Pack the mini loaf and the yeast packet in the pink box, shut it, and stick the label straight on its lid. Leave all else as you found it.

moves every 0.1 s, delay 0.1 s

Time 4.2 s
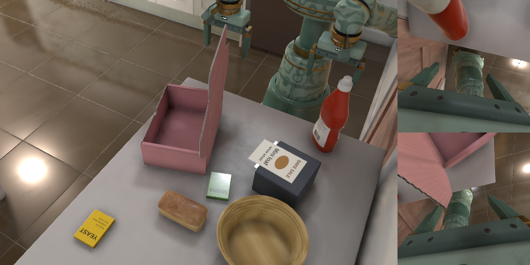C548 R517653467500600500413500550111e477577523 L590659440501600500413500549110e651627470

hold
B500498500
B499493500
B498485500
B497477500
R498500502 L498499502 B497470501
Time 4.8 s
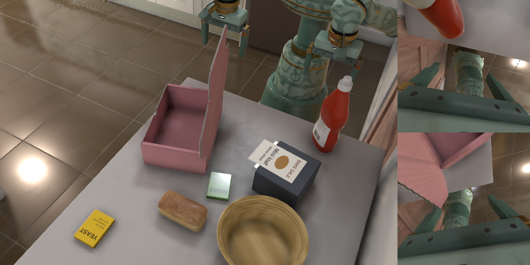C548 R515653469500600500413500549111e475577525 L587659442500600500413500549110e649627472

B496465501
B495460501
B495456501
B495452501
B494451500
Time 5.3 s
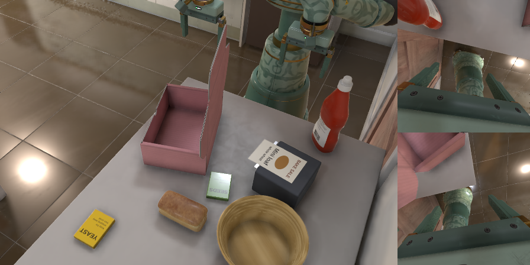C548 R498653481500600500413500549111e459577536 L570659454500600500413500549110e633627483

B494452500
B494453501
B495455501
B495459501
B496463501
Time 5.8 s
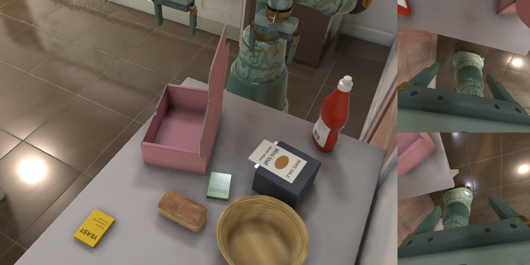C548 R476653497500600500413500549111e435577553 L549659471501600500413501549110e610627501

B496469501
B497475500
B498483500
B499490500
B500496501
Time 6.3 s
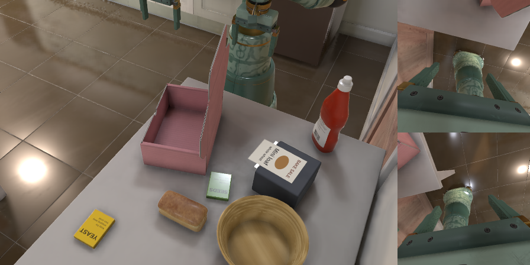C548 R467653504500600500413500549111e426577560 L539659477501600500413501549110e601627507

B500496506
B500493513
B500487521
B500482527
B499477535
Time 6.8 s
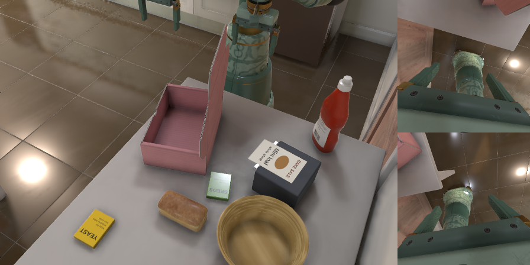C548 R466653502500600500410500544111e422577555 L540659479500600500410500544110e599627513

B500474542
B500470549
B500466554
B500461560
B501458566
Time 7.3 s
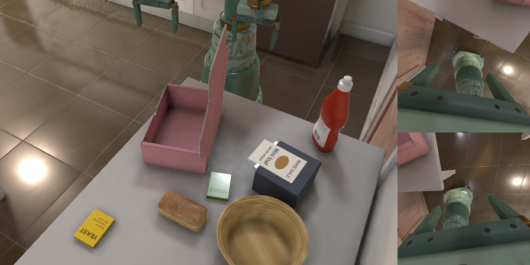C548 R464653495500600500404500527111e411577540 L541659486500600500404500526110e593627531

B501456569
B502453574
B502450578
B502449581
B502447583
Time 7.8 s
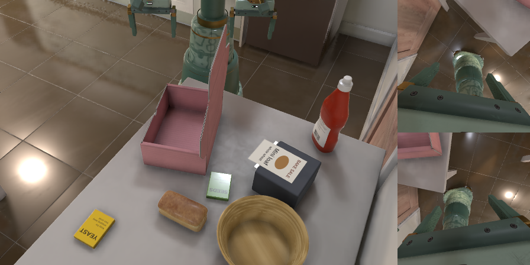C548 R463653485500600500400500500111e400577513 L539659497500600500400500499110e577627553

B502446585
B502445587
B502445587
B502445586
B502445586
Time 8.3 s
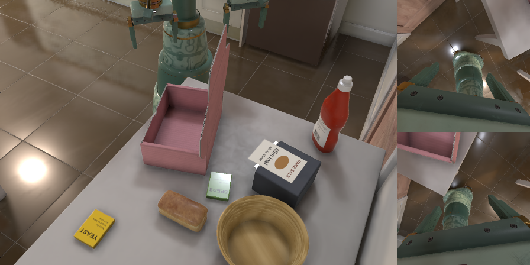C548 R465653473500600500405500468111e397577480 L534659508500600500405500468110e553627574

B502447584
B502448582
B502449580
B502451576
B502454573
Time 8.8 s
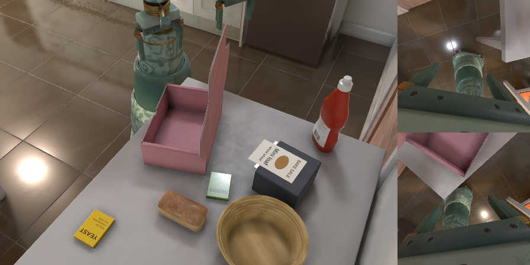C548 R471653463500600500417500444111e401577455 L527659516500600500417500444110e531627583

B501457567
B500460563
B500464558
B501468551
B500471544
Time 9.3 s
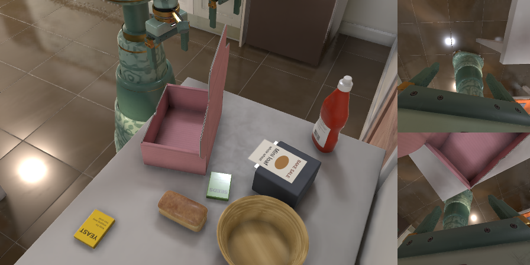C548 R477653456500600500433500425111e414577428 L519659521500600501434501425110e503627587

B500475538
B500480532
B500485525
B500490517
B500494509
